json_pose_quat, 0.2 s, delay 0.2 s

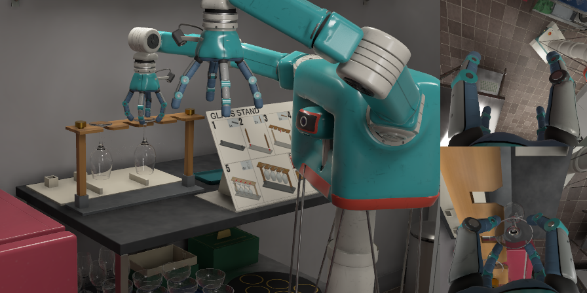R 490 -371 257, -1 0 -100, 29 96 0, 60, tips 0 -37 123, 37 0 123, 0 37 123, -37 0 123. L 436 398 436, 0 0 -100, 0 -100 0, 126, tips 0 73 123, 73 0 123, 0 -73 123, -73 0 123. Base. Camera 679 1633 656, -19 -95 -23, -98 19 3
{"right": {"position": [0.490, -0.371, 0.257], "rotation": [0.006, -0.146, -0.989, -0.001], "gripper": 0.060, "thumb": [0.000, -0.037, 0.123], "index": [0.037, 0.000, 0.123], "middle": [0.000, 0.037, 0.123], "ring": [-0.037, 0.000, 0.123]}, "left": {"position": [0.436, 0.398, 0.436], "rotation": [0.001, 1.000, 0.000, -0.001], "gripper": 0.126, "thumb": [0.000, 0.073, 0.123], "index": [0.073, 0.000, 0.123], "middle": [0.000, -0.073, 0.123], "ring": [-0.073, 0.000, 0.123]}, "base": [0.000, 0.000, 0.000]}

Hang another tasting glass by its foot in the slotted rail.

{"right": {"position": [0.511, -0.360, 0.257], "rotation": [0.003, -0.145, -0.989, -0.001], "gripper": 0.045, "thumb": [0.000, -0.034, 0.123], "index": [0.032, 0.000, 0.122], "middle": [0.000, 0.032, 0.122], "ring": [-0.033, 0.000, 0.122]}}
